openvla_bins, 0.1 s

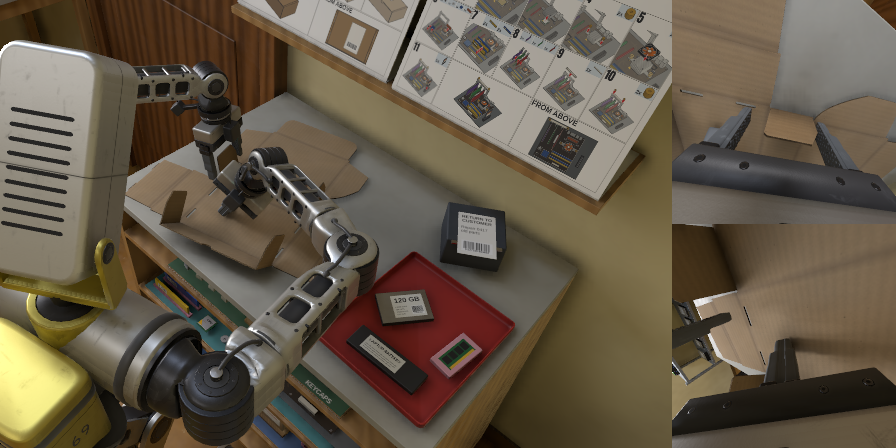R -236 -32 1269, -53 39 76, 72 68 16, 0. L -248 -139 1333, 2 71 70, 45 -63 63, 87. Base. Camera 929, 7 -69 -72

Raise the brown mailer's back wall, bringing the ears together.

128 128 128 128 128 128 0 127 127 125 128 128 128 200 128 128 128
